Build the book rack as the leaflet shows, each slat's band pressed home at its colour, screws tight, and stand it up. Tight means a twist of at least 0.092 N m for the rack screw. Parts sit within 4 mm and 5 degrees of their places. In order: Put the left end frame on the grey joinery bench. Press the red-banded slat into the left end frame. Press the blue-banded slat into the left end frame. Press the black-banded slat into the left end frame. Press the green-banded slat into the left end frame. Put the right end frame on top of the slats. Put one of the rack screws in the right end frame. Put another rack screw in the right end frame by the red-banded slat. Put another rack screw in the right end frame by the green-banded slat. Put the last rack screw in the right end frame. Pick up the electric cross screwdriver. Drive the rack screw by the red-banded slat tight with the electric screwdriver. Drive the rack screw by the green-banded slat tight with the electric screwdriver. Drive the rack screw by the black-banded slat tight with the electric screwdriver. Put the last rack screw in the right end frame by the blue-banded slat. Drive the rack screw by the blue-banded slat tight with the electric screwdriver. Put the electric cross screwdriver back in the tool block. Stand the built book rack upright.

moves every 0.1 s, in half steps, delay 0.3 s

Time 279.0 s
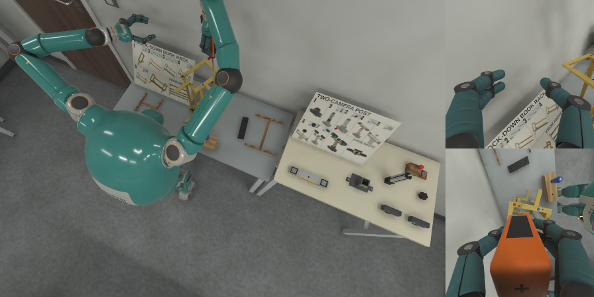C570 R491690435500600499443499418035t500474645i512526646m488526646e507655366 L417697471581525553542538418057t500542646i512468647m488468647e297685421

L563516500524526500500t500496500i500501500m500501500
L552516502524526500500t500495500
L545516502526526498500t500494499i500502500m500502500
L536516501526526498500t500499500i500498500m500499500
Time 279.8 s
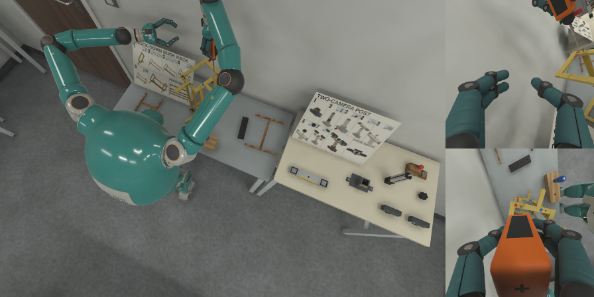C570 R491693435501600499443500418035t500474645i512526646m488526646e509656366 L446703471597510522509569428036t500528645i512475646m488474646e317694439

L513526502524526500500
L509524501524526500500
L506528502524528500500
L503530502524528500500
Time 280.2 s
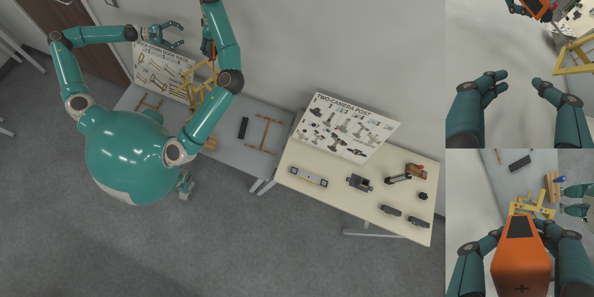C570 R491693435501600499443500418035t500474645i512526646m488526646e509656366 L451708471600508502495582442040t500529645i512472646m488473646e324692442

L502532504524526500500
L501528503524526500500
L501528503524526500500
L502528501524526500500
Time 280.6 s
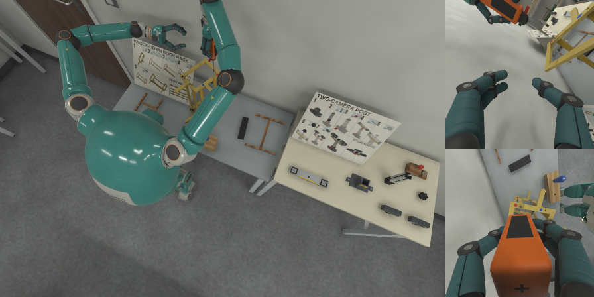C570 R491693435501600499443500418035t500474645i512526646m488526646e509656366 L453714471598509483485591461040t500529645i512472646m488472646e331694445

L503528502527528499500
L503524502524528500500
L504522501524526500500
L506518499524524500500
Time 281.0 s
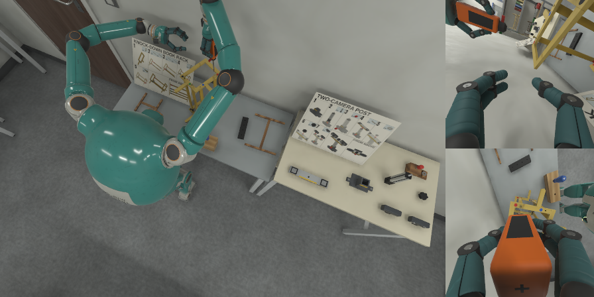C570 R491693435501600499443500418035t500474645i512526646m488526646e509656366 L453721471593514465479596483040t500529645i512472646m488472646e340698448

L508516496522522500500
L517524490514514500500
L526530484506506499500
L529526479
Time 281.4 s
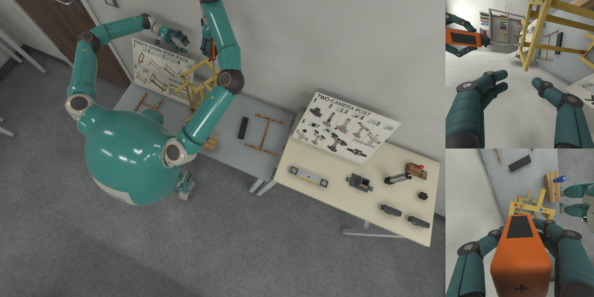C570 R491693435501600499443500418035t500474645i512526646m488526646e509656366 L453726471584522451478597506040t500529645i512472646m488472646e351700449

L529516479500500500500
L519506486
hold
hold
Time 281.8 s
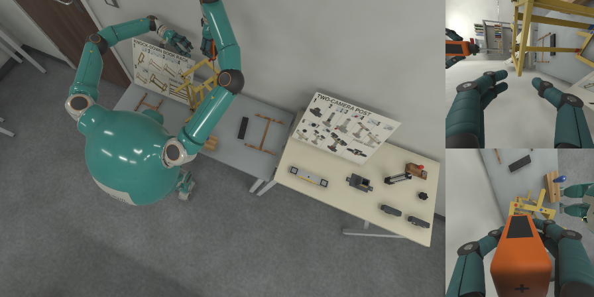C570 R491693435501600499443500418035t500474645i512526646m488526646e509656366 L458732467581525446479597514040t500529645i512472646m488472646e357703449

hold
hold
hold
L513504487t500499500m500501500
L527510475502500501500t500491498i500507499m500507499
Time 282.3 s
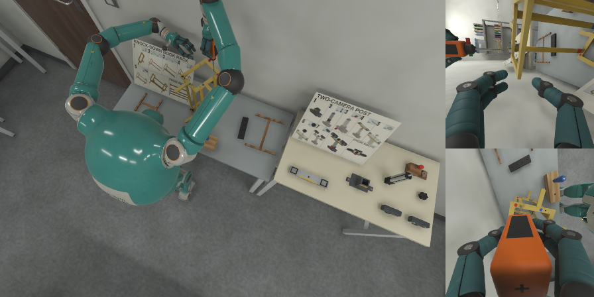C570 R491693435501600499443500418035t500474645i512526646m488526646e509656366 L461733466581525446479597514040t500529645i512472646m488472646e358703449

L534512472t500497500i500503500m500503500
L531510475t500491498i500507499m500507499
L530510477t500481494i500515496m500515496
L526510479t500497500i500503500m500503500
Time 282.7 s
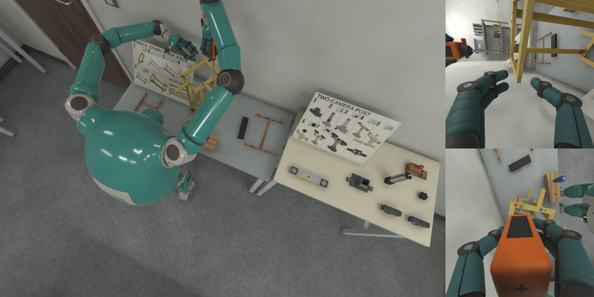C570 R491693435501600499443500418035t500474645i512526646m488526646e509656366 L465734462580526446478597515033t500525645i512475646m488475646e359704449

L525510481500498500500t500508503i500495502m500495502
L523508484
L514504490i500495501
Lm500498500
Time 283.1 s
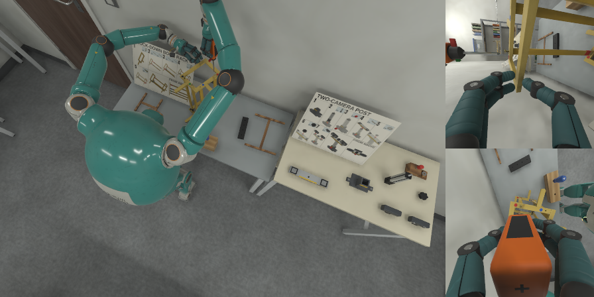C570 R491693435501600499443500418035t500474645i512526646m488526646e509656366 L471736458580526447478597515015t500515643i512483645m488483645e363705449

Lt500501500
hold
Lt500495500i500504500m500505500
Li500505500
Lt500494500i500505500m500505500
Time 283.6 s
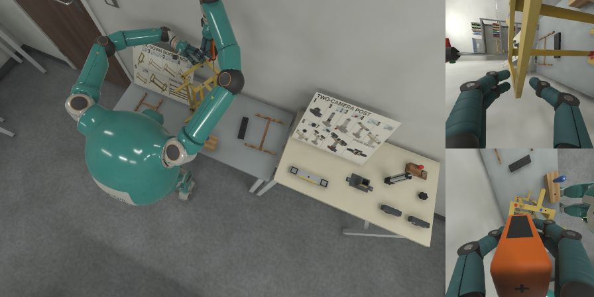C570 R491693435501600499443500418035t500474645i512526646m488526646e509656366 L474737456581526447478597514032t500525646i512476647m488476647e364705449

Lt500494500i500505500m500505500
Lt500494500i500505500m500505500
Lt500494500i500505500m500505500
Lt500494500i500505500m500506500
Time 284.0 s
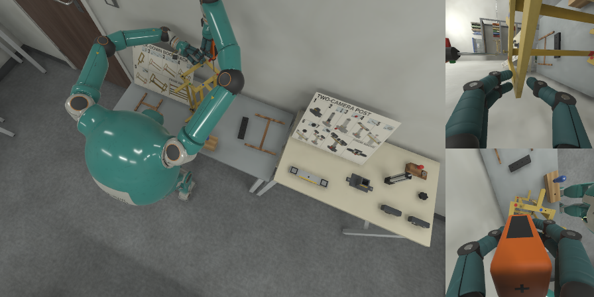C570 R491693435501600499443500418035t500474645i512526646m488526646e509656366 L474737456581526447478597514021t500519646i512481647m488481647e364705449

Lt500494500i500505500m500506500
Lt500499500i500505500m500501500
Lt500493497i500505498m500506498
L500500500t500480490i500514494m500516493
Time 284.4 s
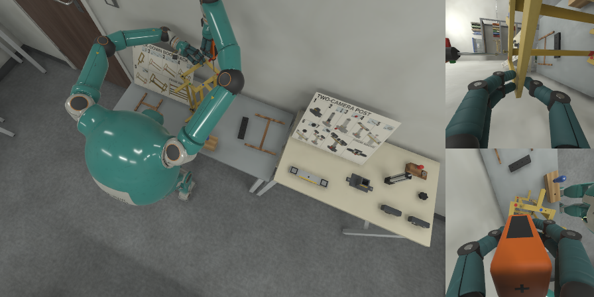C570 R491693435501600499443500418035t500474645i512526646m488526646e509656366 L474737456581526447478597514009t500513646i512486647m488487647e364705449

Lt500469481i500522488m500524487
Lt500467478i500525486m500526485
Li500525487m500527486
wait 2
R505500493501500503500
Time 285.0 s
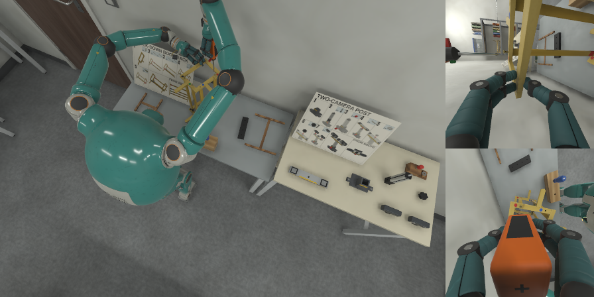C570 R491693435501600499443500418035t500474645i512526646m488526646e509656366 L474737456581526447479597514004t500510645i512489646m488489646e364705449

R509504487499500504500
R508502488
hold
hold
hold
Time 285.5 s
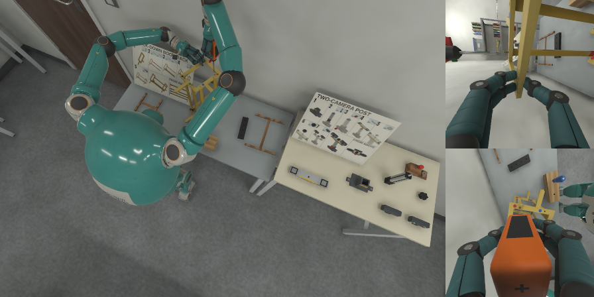C570 R492693434499600499443499418035t500474645i512526646m488526646e510657365 L474737456581526447479597514004t500510645i512489646m488489646e364705449

Rt500532486i500471488m500473490
hold
hold
R502504501
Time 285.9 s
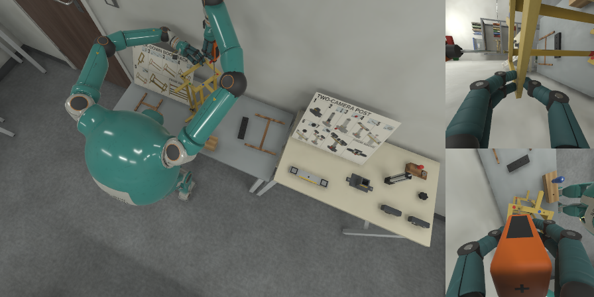C570 R493694433499600499443498418035t500474645i512526646m488526646e511657364 L474737456581526447479597514004t500510645i512489646m488489646e364705449

R502508501
R502506501498500499500
hold
hold
R498498499
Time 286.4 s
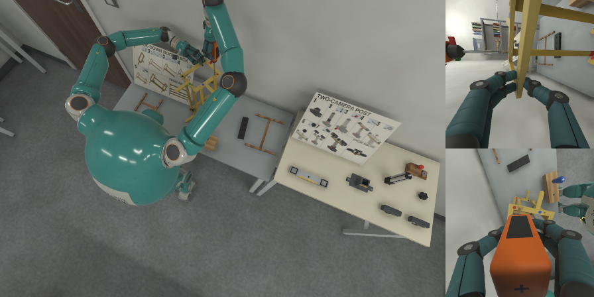C570 R493695433499600499443498418035t500474645i512526646m488526646e511657365 L474737456581526447479597514004t500510645i512489646m488489646e364705449

hold
R500502500
R500504500
R498506499
R498506499
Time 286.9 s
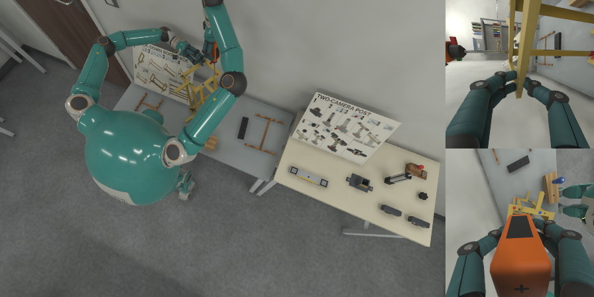C570 R493695433499600498443498418035t500474645i512526646m488526646e511657365 L474737456581526447479597514004t500510645i512489646m488489646e364705449

R500498500 L500500500500500500500
hold
hold
hold
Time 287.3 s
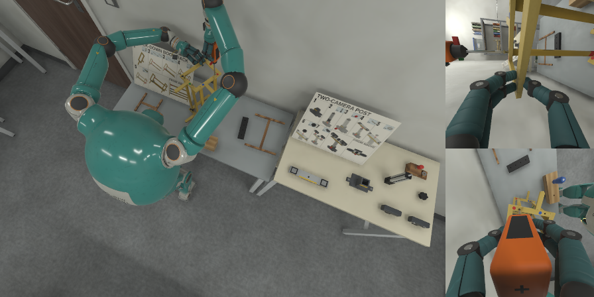C570 R493696433499600499443498418035t500474645i512526646m488526646e512658365 L474737456581526447479597514004t500510645i512489646m488489646e364705449

hold
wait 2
R500502500
R501508498
R501510498
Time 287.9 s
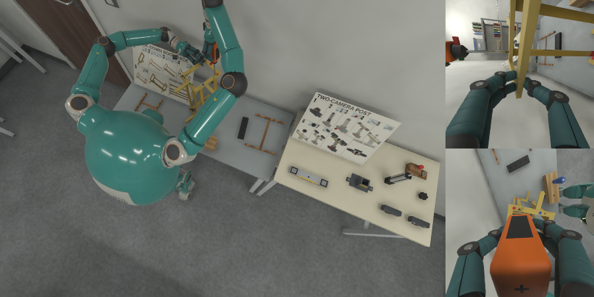C570 R493696433499600498443498418035t500474645i512526646m488526646e512658365 L474737456581525447479597514004t500510645i512489646m488489646e364706449

R502512501500500500500
R502514501
R502516501
hold
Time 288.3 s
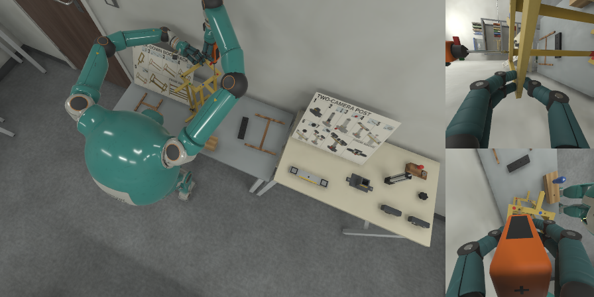C570 R493696433499600499443499418035t500474645i512526646m488526646e512658364 L474737456581525447479597514004t500510645i512489646m488489646e364706449

hold
hold
hold
hold
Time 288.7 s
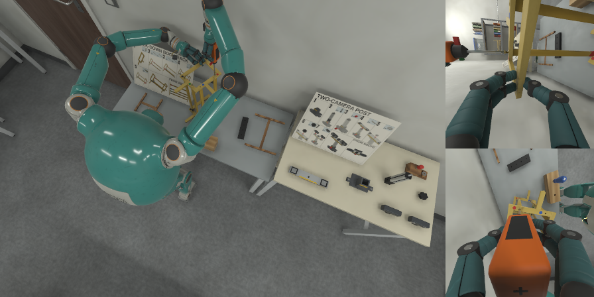C570 R493697433499600500443499418035t500474645i512526646m488526646e512658364 L474737456581525447479597514004t500510645i512489646m488489646e364706449

hold
hold
R501512498
R501514498
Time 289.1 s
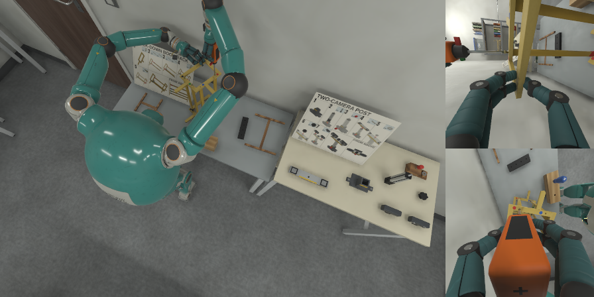C570 R493697433499600499443499418035t500474645i512526646m488526646e512658364 L474737456581525447479597514004t500510645i512489646m488489646e364706449

hold
R502514501
hold
R502514501
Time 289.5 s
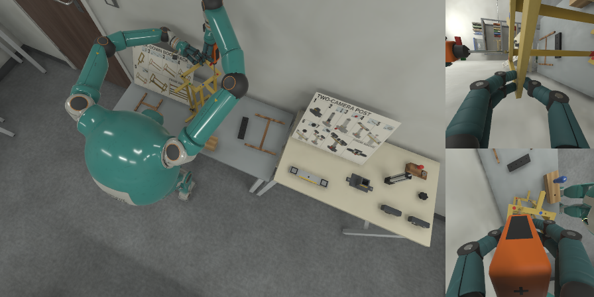C570 R492697433499600500443499418035t500474645i512526646m488526646e512658364 L474737456581525447479597514004t500510645i512489646m488489646e364706449

hold
R503514499
hold
R502514501
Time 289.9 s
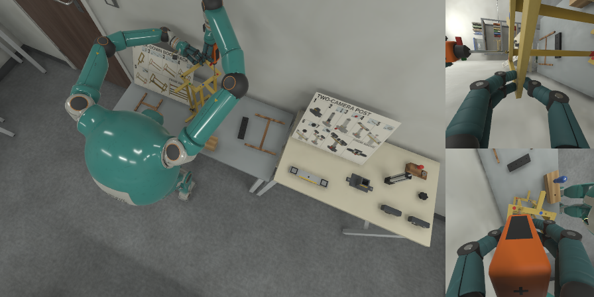C570 R492698433499600500443499418035t500474645i512526646m488526646e513658364 L474737456581525447479597514004t500510645i512489646m488489646e364706449

R502514501
R502514501
R502514501
R502516501
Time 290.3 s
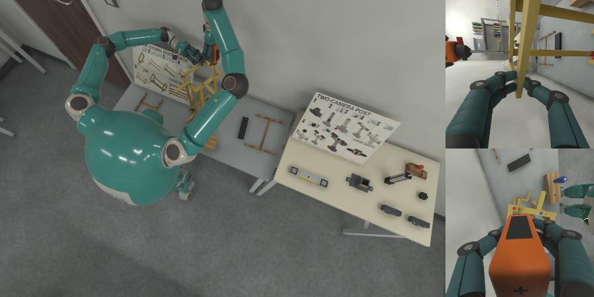C570 R493698433499600500443499418035t500474645i512526646m488526646e513658364 L474737456581525447479597514004t500510645i512489646m488489646e364706449

hold
hold
hold
R502514501
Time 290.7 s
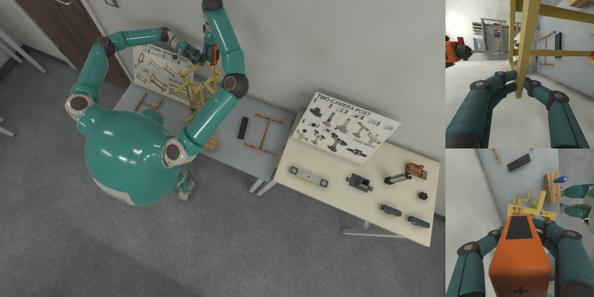C570 R493698433499600500443499418035t500474645i512526646m488526646e513658364 L474737456581525447479597514004t500510645i512489646m488489646e364706449

R502516501
hold
hold
hold
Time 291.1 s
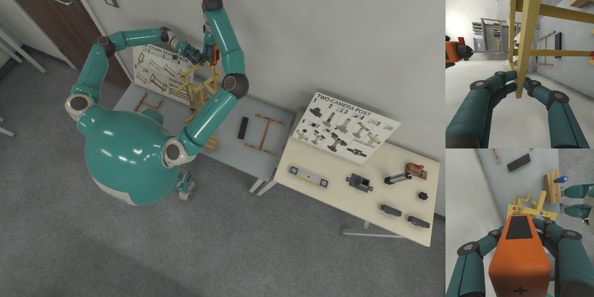C570 R493699433499600499443499418035t500474645i512526646m488526646e513659364 L474737456581525447479597514004t500510645i512489646m488489646e364706449

R500516500
hold
Ri500473490
R505514503t500533484i500474491
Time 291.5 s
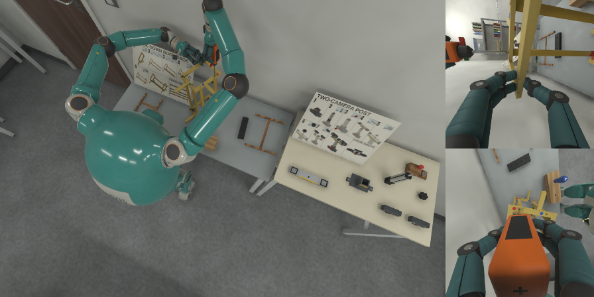C570 R493699433499600499443499418035t500474645i512526646m488526646e513659364 L474737456581525447479597514004t500510645i512489646m488489646e364706449

R507516505
hold
hold
hold
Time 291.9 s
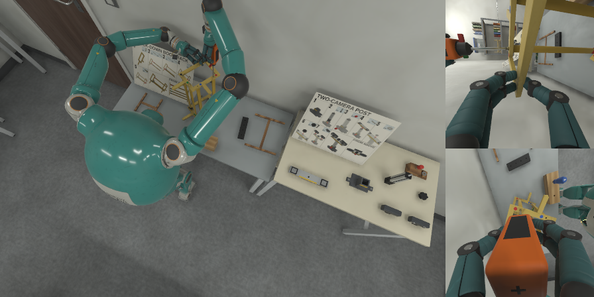C570 R492699433499600499445498416035t500474644i512526645m488527646e513659364 L474737456581525447479597514004t500510645i512489646m488489647e365706449

hold
R508518503
hold
R507516505
R507516505
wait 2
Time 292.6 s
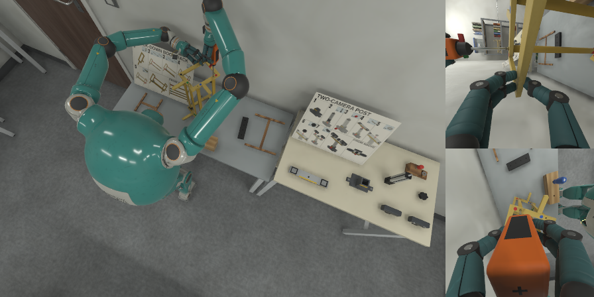C570 R492699433498600499445498416035t500475644i512526645m488527646e513659364 L474737456581525447479597514004t500510645i512489646m488489647e365706449

R507514505501504498500
R507512505501502498500
R507510505501498498500
R505510503501492498500
R505510503501490498500
R505510503499490497500
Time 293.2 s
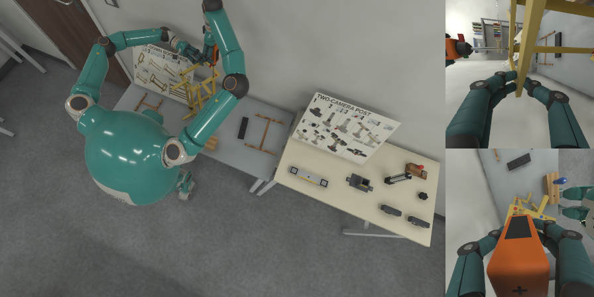C570 R492699433498600499447498415035t500475644i512526646m488527646e513659364 L474737456581525447479597514004t500510645i512489646m488489647e365706449

R503510502499490497500
R503510502501492498500
hold
hold
